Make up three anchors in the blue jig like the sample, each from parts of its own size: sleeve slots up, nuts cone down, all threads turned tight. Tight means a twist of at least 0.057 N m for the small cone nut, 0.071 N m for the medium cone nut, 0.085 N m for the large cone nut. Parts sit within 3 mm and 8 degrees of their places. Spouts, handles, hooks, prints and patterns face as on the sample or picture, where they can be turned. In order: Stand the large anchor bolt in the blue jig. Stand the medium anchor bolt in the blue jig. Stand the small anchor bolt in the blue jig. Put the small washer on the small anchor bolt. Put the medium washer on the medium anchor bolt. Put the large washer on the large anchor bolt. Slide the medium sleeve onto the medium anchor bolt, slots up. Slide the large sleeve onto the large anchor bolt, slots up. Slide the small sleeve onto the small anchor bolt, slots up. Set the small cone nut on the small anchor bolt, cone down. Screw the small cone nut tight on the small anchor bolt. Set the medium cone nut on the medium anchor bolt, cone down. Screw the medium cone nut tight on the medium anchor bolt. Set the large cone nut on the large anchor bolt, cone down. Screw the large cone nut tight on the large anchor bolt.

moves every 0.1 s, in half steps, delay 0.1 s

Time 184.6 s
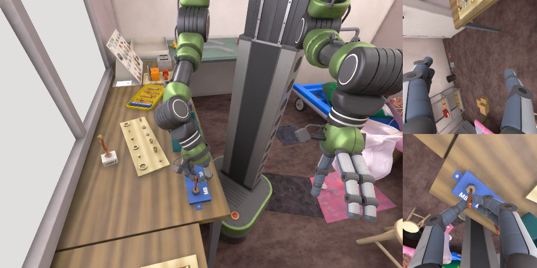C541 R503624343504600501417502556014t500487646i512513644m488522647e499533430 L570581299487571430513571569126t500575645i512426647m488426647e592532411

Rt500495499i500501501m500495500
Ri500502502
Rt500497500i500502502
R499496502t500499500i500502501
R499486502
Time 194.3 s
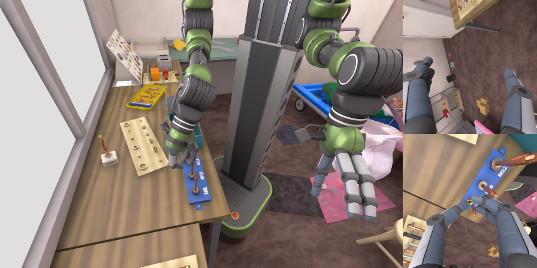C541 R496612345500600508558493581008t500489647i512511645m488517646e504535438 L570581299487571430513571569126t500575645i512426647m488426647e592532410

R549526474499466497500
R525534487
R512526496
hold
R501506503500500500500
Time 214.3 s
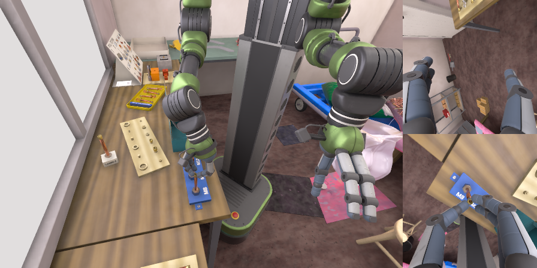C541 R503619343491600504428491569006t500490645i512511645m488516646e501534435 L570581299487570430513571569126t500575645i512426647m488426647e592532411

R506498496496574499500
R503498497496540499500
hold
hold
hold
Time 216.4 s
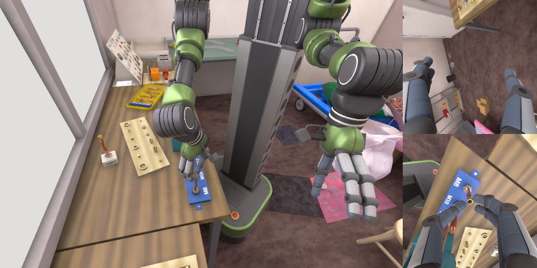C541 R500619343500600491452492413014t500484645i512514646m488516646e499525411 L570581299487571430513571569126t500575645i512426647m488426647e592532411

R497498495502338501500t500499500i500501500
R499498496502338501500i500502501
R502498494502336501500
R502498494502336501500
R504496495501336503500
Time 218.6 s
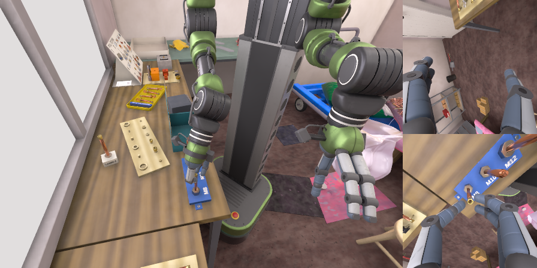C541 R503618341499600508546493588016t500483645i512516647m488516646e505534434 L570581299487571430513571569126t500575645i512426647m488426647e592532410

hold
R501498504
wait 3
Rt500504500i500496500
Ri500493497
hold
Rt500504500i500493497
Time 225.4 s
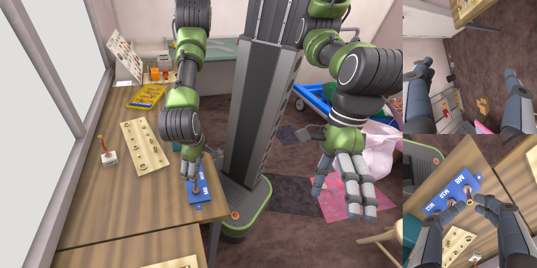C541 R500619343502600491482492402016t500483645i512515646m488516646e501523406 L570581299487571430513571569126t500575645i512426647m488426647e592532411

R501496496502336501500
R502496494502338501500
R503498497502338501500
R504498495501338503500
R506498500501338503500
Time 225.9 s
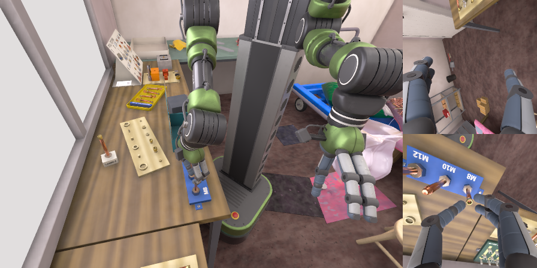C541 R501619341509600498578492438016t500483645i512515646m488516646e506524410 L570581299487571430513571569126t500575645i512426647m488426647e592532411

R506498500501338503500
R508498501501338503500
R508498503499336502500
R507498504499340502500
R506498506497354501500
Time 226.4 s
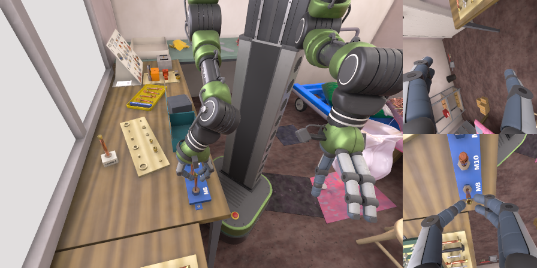C541 R502619341505600508592492539016t500483645i512515646m488516646e506531425 L570581299487571430513571569126t500575645i512426647m488426647e592532411

R504498506497376501500
R501498503497416501500
R499498502497452501500
R499498502
hold
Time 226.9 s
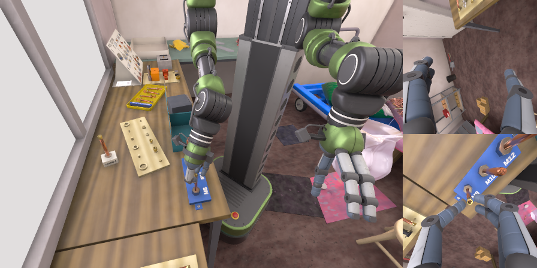C541 R503619341499600509548493587016t500483645i512515646m488516646e505534433 L570581299487571430513571569126t500575645i512426647m488426647e592532410

hold
hold
Rt500504500i500497500
Rt500504501i500494498
Ri500493497
Rt500504500i500493497
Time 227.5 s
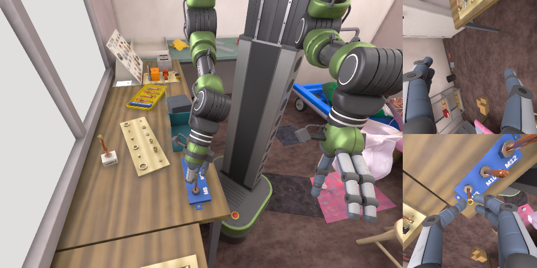C541 R503619341499600508547493588011t500486646i512512645m488516646e505534433 L570581299487571430513571569126t500575645i512426647m488426647e592532410

Ri500494498
Rt500505498
Rt500506498i500495498
Rt500507497
Rt500508497
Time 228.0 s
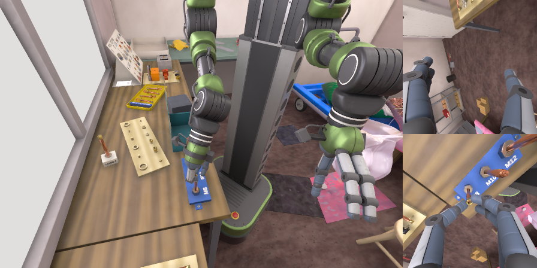C541 R503619341499600508547493588007t500489646i512510645m488516646e505534433 L570581299487571430513571569126t500575645i512426647m488426647e592532410

hold
hold
R499498502500532500500
R498498499499566497500
R494498498499606497500
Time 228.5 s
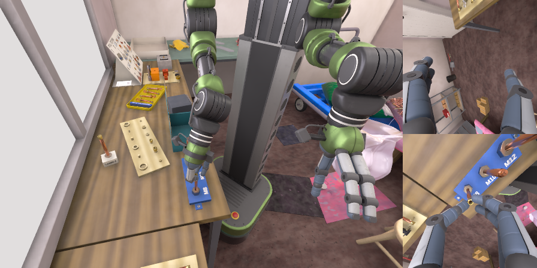C541 R503619341501600509557493582006t500491645i512511645m488516646e505533432 L570581299487570430513571569126t500575645i512426647m488426647e592532410

R492498497498634499500
R490498499499652502500
R489498501501662503500
R489496503501664503500
R489496507501666503500
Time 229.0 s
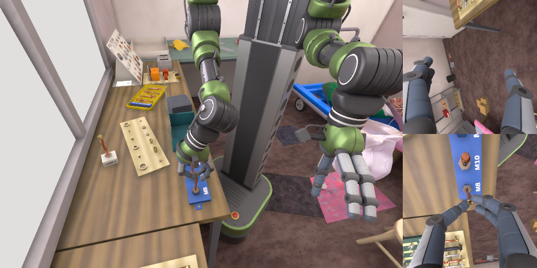C541 R502619341508600504600492500006t500491645i512511645m488516646e507529418 L570581299487571430513571569126t500575645i512426647m488426647e592532410

R491496509501666503500
R492498512502666501500
R494498513502666501500
R496498513502666501500
R497496514504666499500
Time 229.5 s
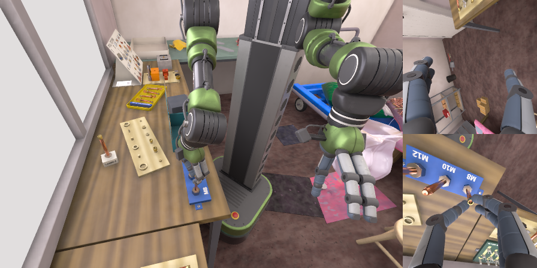C541 R501619342507600494545491411006t500491645i512511645m488516646e504523406 L570581299487571430513571569126t500575645i512426647m488426647e592532411

R499498515503664499500
R503496511503664499500
R504498512503666499500
R507498511503666499500
R509498509501666498500
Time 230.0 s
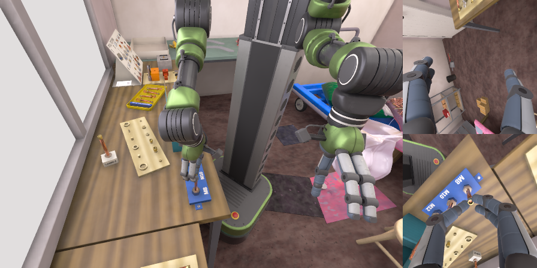C541 R501619343498600491442492419006t500491645i512511645m488516646e499526412 L570581299487571430513571569126t500575645i512426647m488426647e592532411

R512498508501666498500
R511498506499666497500
R511498504499666497500
R510498501499666497500
R511498497499664497500
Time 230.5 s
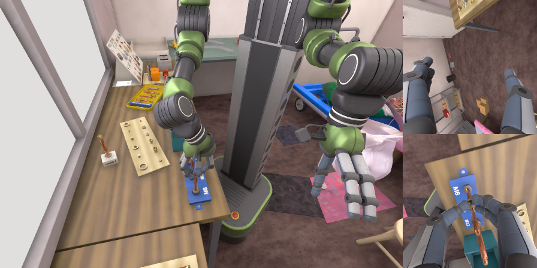C541 R502619343491600498402491515006t500491645i512511645m488516646e500532428 L570581299487570430513571569126t500575645i512426647m488426647e592532411

R510498495497658497500
R508498494497636497500
R506498494496610499500
R506498496496572499500
hold
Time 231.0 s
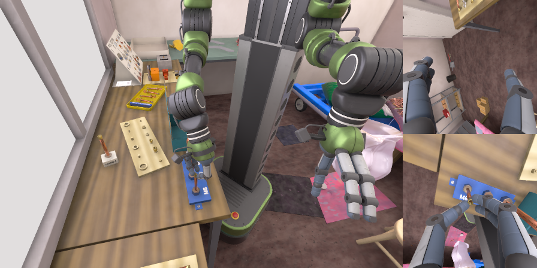C541 R503619342493600505447492585006t500491645i512511645m488516646e502535437 L570581299487571430513571569126t500575645i512426647m488426647e592532410

R502498501498518499500
hold
hold
hold
hold
R501498504499498502500t500499500i500495498
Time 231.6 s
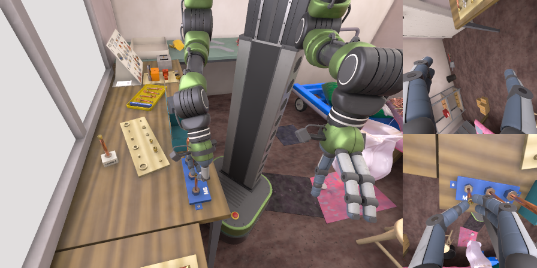C541 R504619342494600504454493589006t500491645i512511645m488516646e502535437 L570581299487570430513571569126t500575645i512426647m488426647e592532411

R501496504499490502500i500498499
R500496506499464502500i500501500m500501500
R500498506500434500500t500499500i500503500m500503500
R497498508502396501500i500503500m500502500
R497498509500368500500m500499500
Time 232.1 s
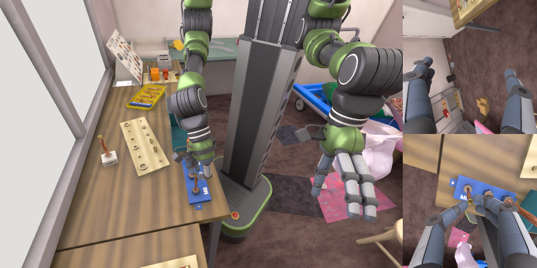C541 R503619343491600503432492573011t500488645i512514645m488518646e501534436 L570581299487570430513571569126t500575645i512426647m488426647e592532410

R496498507501350498500t500498500
R494498504499342497500t500496500i500500501
R493496502501338496500
R493496502501336496500t500497500
R493496502503336499500t500498500i500501501
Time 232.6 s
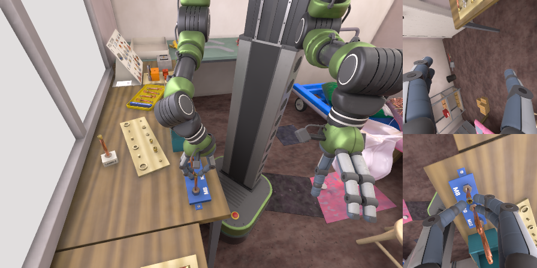C541 R502619344493600494403491479014t500484645i512514646m488516646e499531423 L570581299487571430513571569126t500575645i512426647m488426647e592532411

R493496502503338499500
R494496500503338499500
R494496498503338499500
R495498496503338499500
R497498495504338501500
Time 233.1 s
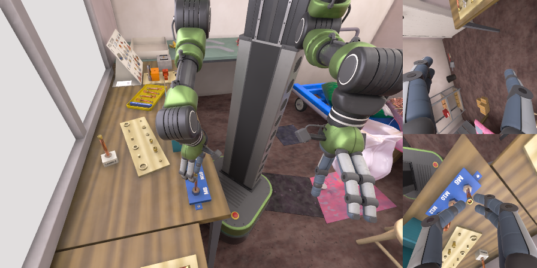C541 R500619343502600491472491404016t500483645i512515646m488516646e500524409 L570581299487571430513571569126t500575645i512426647m488426647e592532411

R499498496504336501500
R502496494504336501500
R502496494502336501500
R502496494502338501500
R503498497501338503500
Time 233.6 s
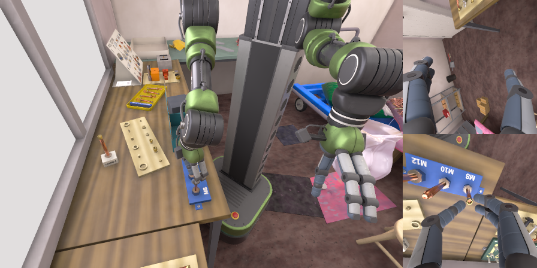C541 R501619341509600497571492430016t500483645i512515646m488516646e505523408 L570581299487571430513571569126t500575645i512426647m488426647e592532411

R507498498501338503500
R506498500499336502500
R508498501499336502500
R508498503499336502500
R509498505499340502500
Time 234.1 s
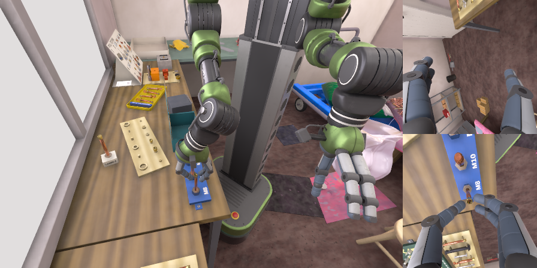C541 R502619340507600507595492530016t500483645i512515646m488516646e507530422 L570581299487571430513571569126t500575645i512426647m488426647e592532411

R506498506497354501500
R504498506497376501500
R501498503495416503500
hold
R499498502497480501500
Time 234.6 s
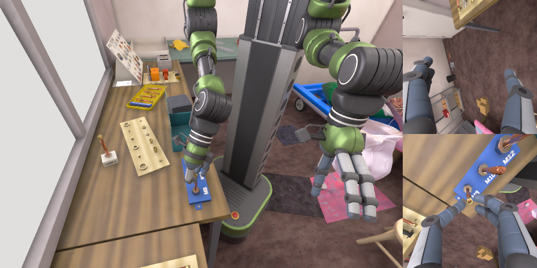C541 R503619341499600508549493587016t500483645i512515646m488516646e505534433 L570581299487571430513571569126t500575645i512426647m488426647e592532410

hold
hold
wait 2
Rt500509499i500491499
Ri500482492
hold
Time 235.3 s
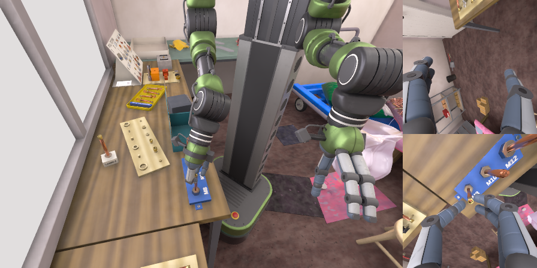C541 R503619341499600508546493589011t500487645i512512646m488516646e505534434 L570581299487571430513571569126t500575645i512426647m488426647e592532410

Rt500506499i500483490
Rt500511498i500479488
Rt500516496i500479487
Rt500520493i500479487
Rt500524490
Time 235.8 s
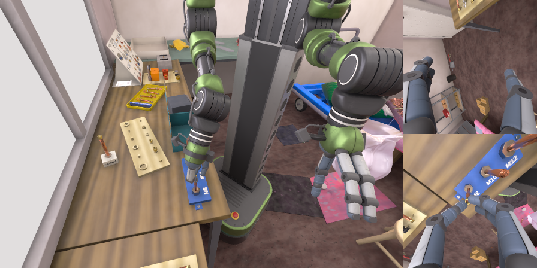C541 R503619341499600508546494589006t500488647i512506643m488516646e505534434 L570581299487571430513571569126t500575645i512426647m488426647e592532410

Rt500526486
hold
hold
hold
R499504502501532498500
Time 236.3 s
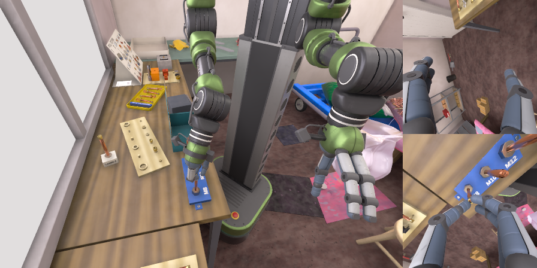C541 R503618341499600508546493589003t500493645i512510644m488516646e505534434 L570581299487570430513571569126t500575645i512426647m488426647e592532410

R497504501501566498500
R496506501501606498500
R492506499500634500500
R490504499499654502500t500498499
R489504501499662502500t500497499
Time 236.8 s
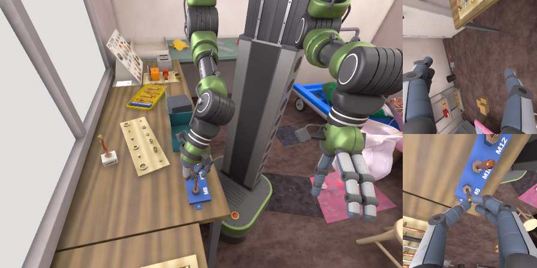C541 R503619341505600508584491553003t500494645i512510643m488516646e506531425 L570580299487570430513571569126t500575645i512426647m488426647e592532410

R488504504501666504500t500498499
R487502506501668503500t500506496
R490502511503668503500t500515494i500482489
R492500512503668503500t500519493
R493500515504668501500
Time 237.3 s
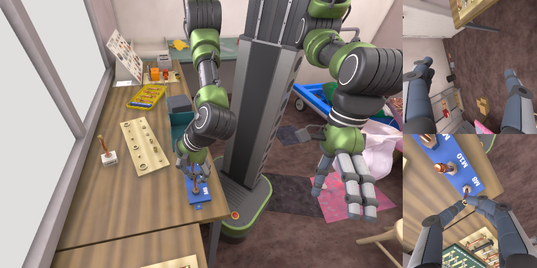C541 R501619341509600499586491449009t500483646i512502640m488516646e505524409 L570581299487571430513571569126t500575645i512426647m488426647e592532410

R495502515504668501500
R497502516504668499500
R501502517503666499500
R503502516503666499500
R505502516503668499500
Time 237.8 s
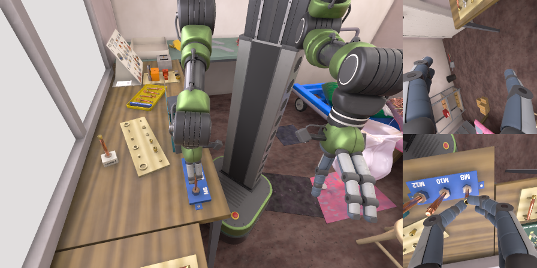C541 R500619342504600492494492401007t500486646i512504641m488516646e500523407 L570581299487571430513571569126t500575645i512426647m488426647e592532411

R508502513503668499500
R511502512503666497500
R512502508501654496500
R510502508501642496500
R509502505501622498500
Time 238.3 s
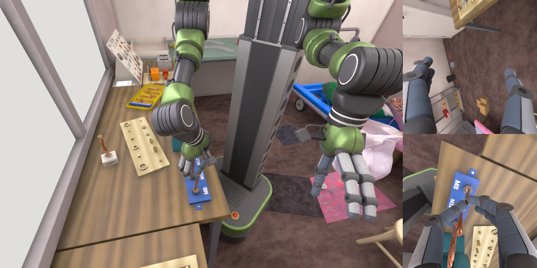C541 R501619343495600493410492457007t500486646i512504641m488516646e498529420 L570580299487570430513571569126t500575645i512426647m488426647e592532411

R509502503501608498500
R508502501501598498500
R508502501499592497500
R506502500498590499500
R506502500498588499500
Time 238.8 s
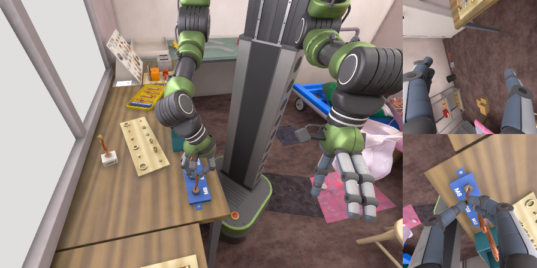C541 R503619344492600499403493524007t500486646i512504641m488516646e500533430 L570581299487571430513571569126t500575645i512426647m488426647e592532410

R505502497500588500500
R505504497498586499500
R503502497498572499500
R501500503500498500500
hold
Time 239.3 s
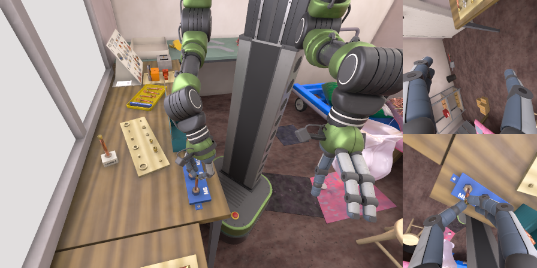C541 R503619343493600503429493570007t500486646i512504641m488516646e501534435 L570580299487570430513571569126t500575645i512426647m488426647e592532410

hold
hold
R499500502
hold
hold
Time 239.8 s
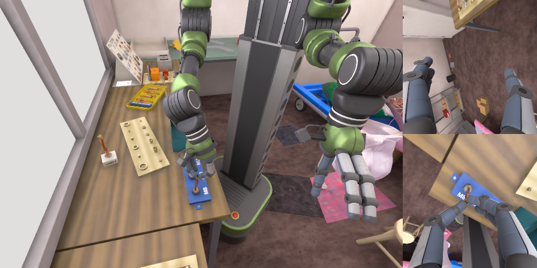C541 R503619343492600502420493559007t500486646i512504641m488516646e501534434 L570581299487571430513571569126t500575645i512426647m488426647e592532410

R496500505
R493500508
R493500508
hold
hold
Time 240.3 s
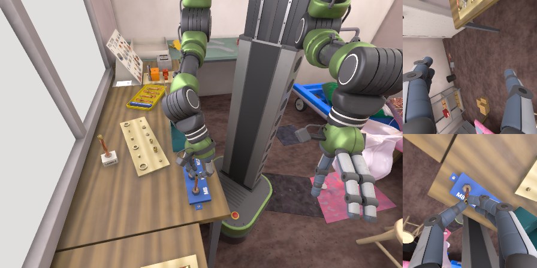C541 R502619344492600502420493559007t500486646i512504642m488516646e501534435 L570581299487571430513571569126t500575645i512426647m488426647e592532410

R499498504
hold
hold
hold
R503500499t500512495i500485491
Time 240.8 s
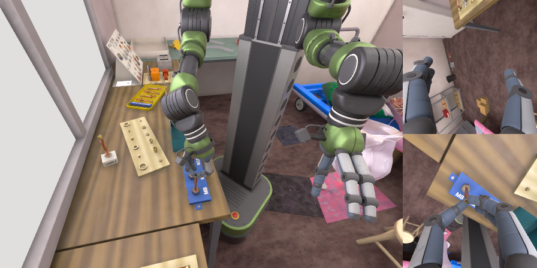C541 R502619344492600502420493559007t500487646i512504642m488516646e501534435 L570581299487571430513571569126t500575645i512426647m488426647e592532410

R505500497t500504499i500495498
R506500496497500501500t500499500i500501500m500501500
R508502496t500498500i500502500m500503500
Rm500501500
Rm500499500
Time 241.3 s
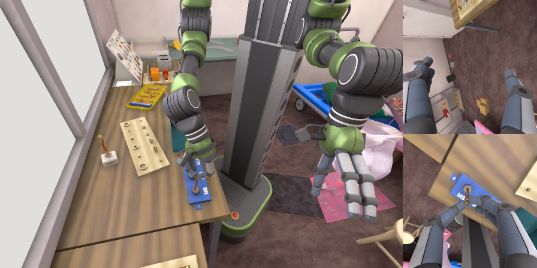C541 R503619343492600501420493559011t500484646i512507642m488518646e501534434 L570581299487570430513571569126t500575645i512426647m488426647e592532410

hold
Rm500498500
hold
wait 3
R506500500i500499501
R511500497
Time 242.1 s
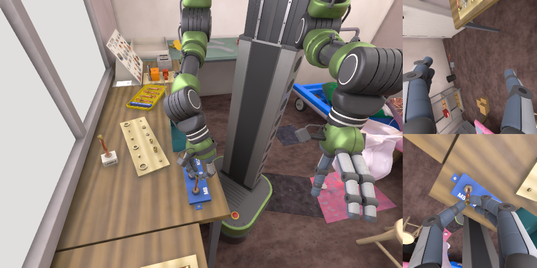C541 R503619343492600501420493559010t500484646i512507642m488516646e501534434 L570581299487570430513571569126t500575645i512426647m488426647e592532410

R511500497
Rt500500499
hold
Ri500499499
hold
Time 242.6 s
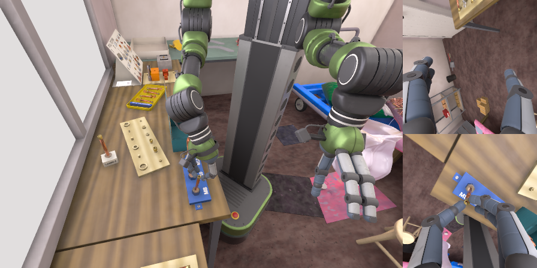C541 R505619342492600501420493559011t500483645i512507643m488516646e501534434 L570581299487571430513571569126t500575645i512426647m488426647e592532410

hold
Rt500501500i500498500
Rt500503501i500497500
hold
R501500503i500497500
Ri500497500
Ri500497500
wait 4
R489500507
R481500513
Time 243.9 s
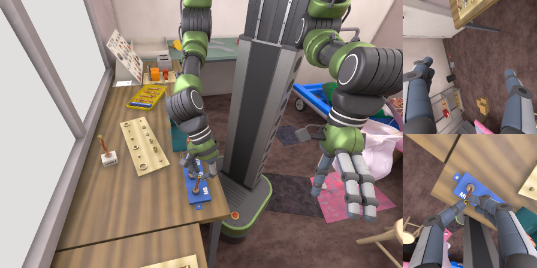C541 R505619342492600501420493559010t500484647i512506644m488516646e501534434 L570581299487571430513571569126t500575645i512426647m488426647e592532410

R481500513
hold
hold
hold
hold
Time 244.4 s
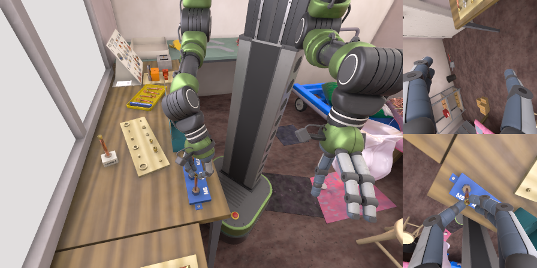C541 R502619344492600501420493559010t500484647i512506644m488516646e501534435 L570580299487570430513571569126t500575645i512426647m488426647e592532410

hold
R502500501t500502500i500496498
R504500499t500501500i500499500
R507500498t500499500i500501500m500501500
R507500498t500497500i500503500m500503500
R505500497m500502500
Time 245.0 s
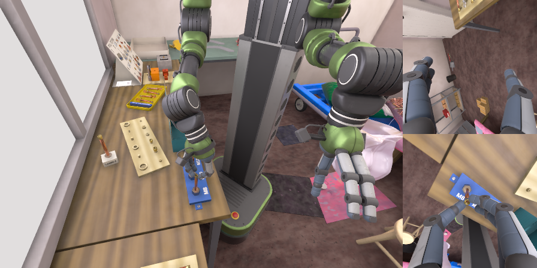C541 R503619343492600501420493559011t500484647i512507644m488516646e501534435 L570581299487570430513571569126t500575645i512426647m488426647e592532410

Rm500499500
hold
hold
hold
hold
hold
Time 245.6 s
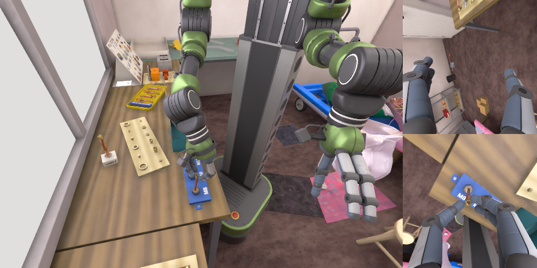C541 R503619343492600501420493559014t500481647i512509644m488515646e501534434 L570580299487570430513571569126t500575645i512426647m488426647e592532411

hold
R506498502
R510498501499500497500
R510498501
R508498501
hold
Rt500499499i500501500
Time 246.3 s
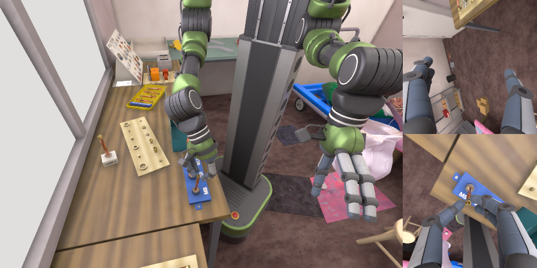C541 R504619343493600501420494559014t500481647i512509644m488515646e501534434 L570581299487570430513571569126t500575645i512426647m488426647e592532411

Rt500500499i500504501
Rt500501499i500505502
Ri500505502
Rt500505500i500495498
Ri500494498
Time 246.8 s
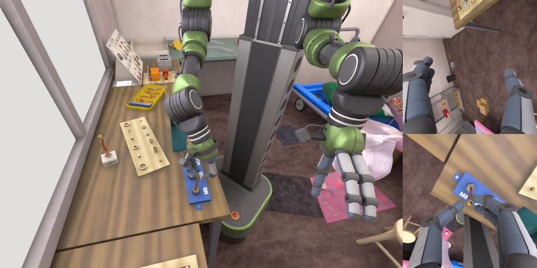C541 R505619343493600501420494559016t500482646i512514646m488515646e501534434 L570581299487571430513571569126t500575645i512426647m488426647e592532411

Rt500505500
Rt500505499i500495498
Rt500506499i500495498
Rt500506498
Rt500506498
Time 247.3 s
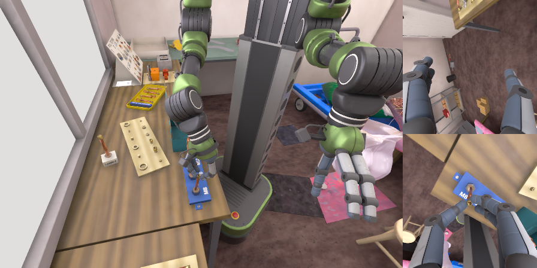C541 R505619343493600501420494559008t500487646i512509644m488515646e501534434 L570581299487571430513571569126t500575645i512426647m488426647e592532411

Rt500507498
hold
Rt500507498
hold
hold
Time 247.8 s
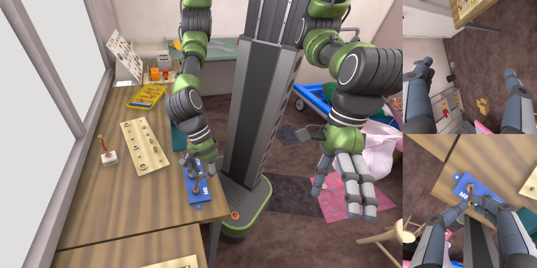C541 R505619343493600501420494559006t500490646i512510645m488515646e501534434 L570581299487570430513571569126t500575645i512426647m488426647e592532411

hold
R495498503
R490498505
hold
R492500504
